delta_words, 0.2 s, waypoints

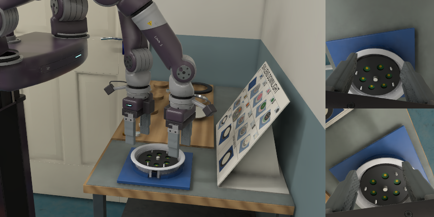R 65 461 908, 1 100 0, -45 1 -89, 72. L -57 458 966, 1 100 -1, 45 1 89, 72. Base. Camera 553, 1 36 93, 100 -4 0

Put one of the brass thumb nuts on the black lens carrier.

R up 10 tipaway 0 L left 1 up 9 tipaway 0 B500500500
